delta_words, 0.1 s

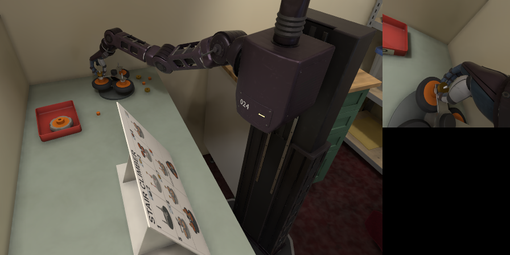R -396 642 1116, 0 100 0, -95 0 30, 22, tips 12 22 105, 20 56 105, 6 56 105, -8 34 55, -18 33 49. Base. Camera 746, 2 65 76, 100 -2 0

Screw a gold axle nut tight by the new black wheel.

R left 1 up 1 away 1 ccw 15 close 16t501510497i499496499m499497499r500500500l500500501 B500500500
